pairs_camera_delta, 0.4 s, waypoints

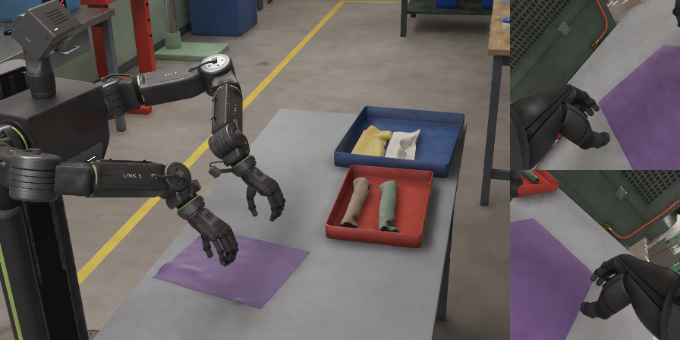R -78 191 1590, 7 91 42, 89 13 -44, 38, tips 12 14 104, 18 65 105, 3 65 105, -11 65 102, -23 67 92. L 22 109 1750, 7 91 42, -87 -15 47, 38, tips 12 -14 104, 18 -65 105, 3 -65 105, -11 -65 102, -23 -67 92. Base. Camera 1757, -5 -90 -43

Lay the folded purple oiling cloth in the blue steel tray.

R: position x=+84 y=+59 z=-33 rotation rx=+0.0 ry=+1.5 rz=+0.9 grip=-1 thumb thumb_x=+0 thumb_y=+0 thumb_z=+0 index index_x=+0 index_y=-1 index_z=+0 middle middle_x=+0 middle_y=-1 middle_z=+0 ring ring_x=+0 ring_y=-1 ring_z=+0 little little_x=+0 little_y=+0 little_z=+0 | L: position x=+87 y=+55 z=-25 rotation rx=-0.1 ry=+0.0 rz=+0.1 grip=-1 thumb thumb_x=+0 thumb_y=+0 thumb_z=+0 index index_x=+0 index_y=+1 index_z=+0 middle middle_x=+0 middle_y=+1 middle_z=+0 ring ring_x=+0 ring_y=-1 ring_z=+0 little little_x=+0 little_y=+1 little_z=+0 | base forward=+0 left=+0 turn_left=+0.0
